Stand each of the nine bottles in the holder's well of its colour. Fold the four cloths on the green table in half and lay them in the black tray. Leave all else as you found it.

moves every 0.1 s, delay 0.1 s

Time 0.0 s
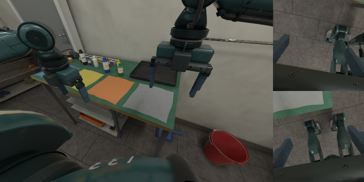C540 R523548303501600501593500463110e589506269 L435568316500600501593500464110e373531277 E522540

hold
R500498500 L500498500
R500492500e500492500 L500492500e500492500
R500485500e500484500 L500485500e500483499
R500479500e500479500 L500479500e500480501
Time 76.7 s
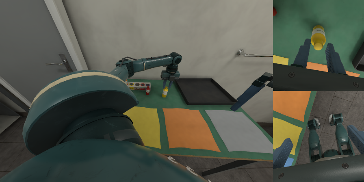C541 R565547271501600500550500413110e595506203 L554610380500600500600500501029e482558355 E560541

L500505500
hold
hold
hold
L500500500500500500472
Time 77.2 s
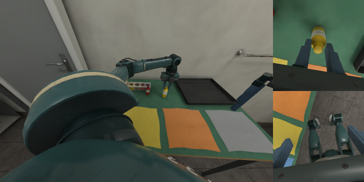C541 R565547271501600500550500413110e595506203 L554612380500600500600500501028e482559355 E560541

hold
hold
hold
hold
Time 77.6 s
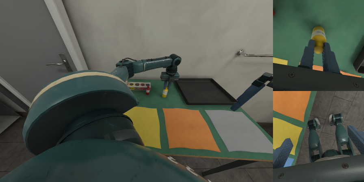C541 R565547271501600500550500413110e595506203 L554612380500600500600500501017e482559355 E560541

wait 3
L500497500
L500493500
L500487500
L500482500
L498477502e498489502
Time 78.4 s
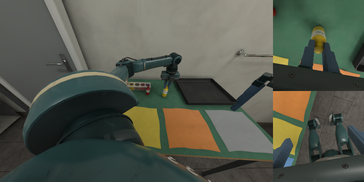C541 R565547271501600500550500413110e595506203 L554609380500600500600500501017e482558355 E560541

L496474503e496487502
L491476507
L486481511
L480486517
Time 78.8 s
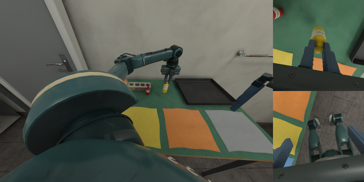C541 R565548271501600500550500413110e595506203 L552599382500600500600500501017e481554356 E560541

L475491521
L470496523
L468499524
L468500525
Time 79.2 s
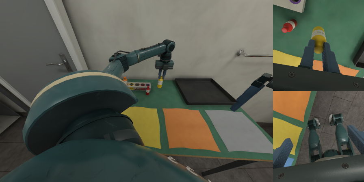C541 R565548271501600500550500413110e595506203 L541594391500600500600500501017e474551357 E560541

L468500524
L466499520
L464499517
L462500513
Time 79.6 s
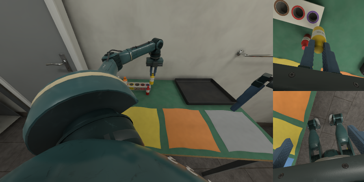C541 R565548271501600500550500413110e595506203 L526594401500600500600500501017e466550356 E560541

L461500509
L460499507
L460499506
L461500506
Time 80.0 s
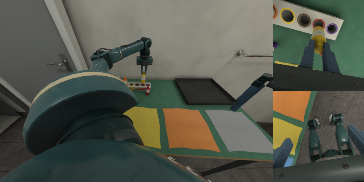C541 R565548271501600500550500413110e595506203 L509594405500600500600500501017e454548354 E560541

L463501506
L467504505
L472506504
L480509503
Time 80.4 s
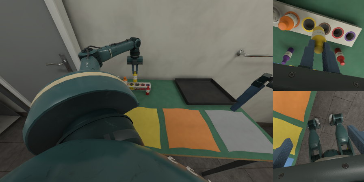C541 R565548271501600500550500413110e595506203 L493595408500600500600500501017e443544351 E560541

L487511502
L494511500
L497510500
L499507500
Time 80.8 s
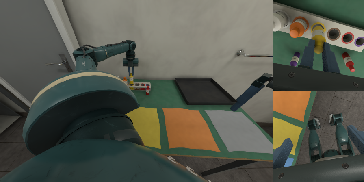C541 R565548271501600500550500413110e595506203 L487600409500600500600500501017e440543349 E560541

L500504500
hold
hold
L500500500
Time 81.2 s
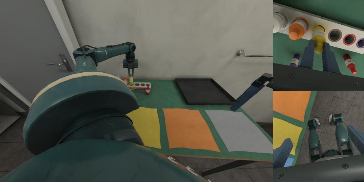C541 R565548271501600500550500413110e595506203 L487602409500600500600500501017e440543349 E560541

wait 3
L501501500
L501502500
L500503500
L500503500
L500503500
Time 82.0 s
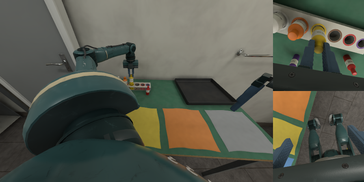C541 R565548271501600500550500413110e595506203 L487603409500600500600500501017e440543350 E560541

L500505500
L500506500
L500508500
L500509500
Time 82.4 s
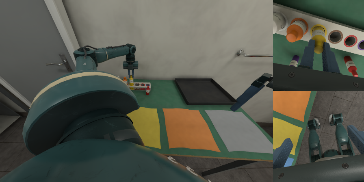C541 R565548271501600500550500413110e595506203 L487605409500600500600500501017e440544350 E560541

L500509500
L500508499
L500507500
L500505500
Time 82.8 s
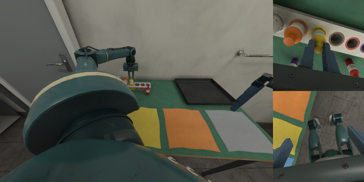C541 R565548271501600500550500413110e595506203 L487609409500600500600500501017e440544350 E560541

hold
hold
hold
L500500500500500500513
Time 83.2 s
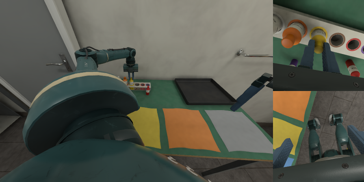C541 R565548271501600500550500413110e595506203 L487610409500600500600500501017e440544350 E560541

hold
hold
hold
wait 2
L500498500
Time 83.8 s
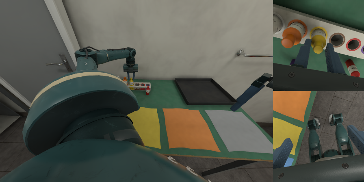C541 R565548271501600500550500413110e595506203 L487610409500600500600500501030e440544350 E560541

L500495500
L500491500
L499487499
L495484497
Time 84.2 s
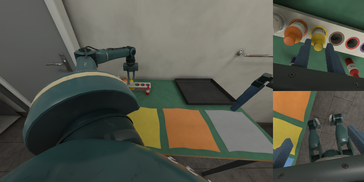C541 R565548271501600500550500413110e595506203 L487608408500600500600500501030e440544350 E560541

L490484495
L482487492
L475491488500499500503e476488487
L468495484
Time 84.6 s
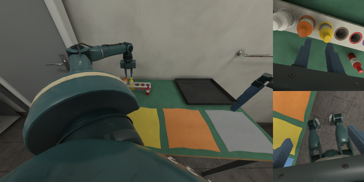C541 R565548271501600500550500413110e595506203 L481601406500600500600500501030e435540347 E560541

L464499482
L461501481
L461502481499500500503
L461502481
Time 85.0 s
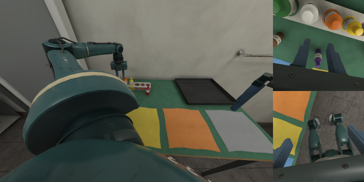C541 R565547271501600500550500413110e595506203 L465601398500600501600500502036e423533338 E560541

L461502481
L462502481
L464503482500500500503
L469506484
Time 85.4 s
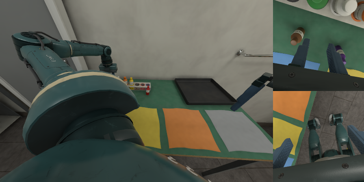C541 R565547271501600500550500413110e595506203 L448602390500600500600500502039e414526327 E560541

L474507487
L480508491e492501488
L486508493
L492506496
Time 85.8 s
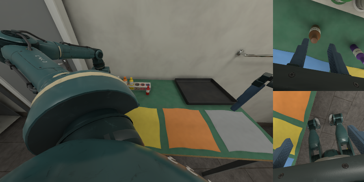C541 R565547271501600500550500413110e595506203 L438605384500600500600500502039e409524319 E560541

L495504498500500500500
hold
hold
hold
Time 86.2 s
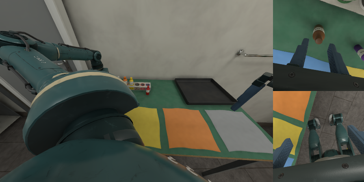C541 R565547271501600500550500413110e595506203 L436607384500600500600500501039e408524318 E560541

L500503500
L501507500500500500495
L501510500
L500511501500500500496
L500511501
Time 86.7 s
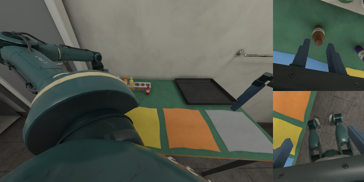C541 R565547271501600500550500413110e595506203 L436609383500600500600500501034e409525319 E560541

L501511500500500500497
L500508500
L499505500
L500503500
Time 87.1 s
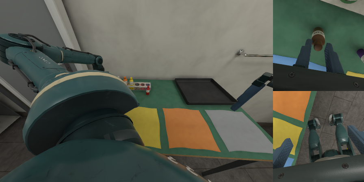C541 R565547271501600500550500413110e595506203 L436614384500600500600500502027e409526320 E560541

hold
hold
hold
L500499500500500500473
hold
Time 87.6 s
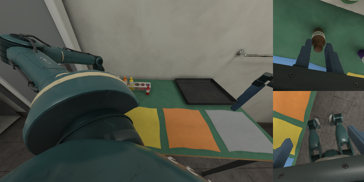C541 R565547271501600500550500413110e595506203 L436615384500600500600500502027e410526321 E560541

L500500500
hold
hold
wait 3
L500497500
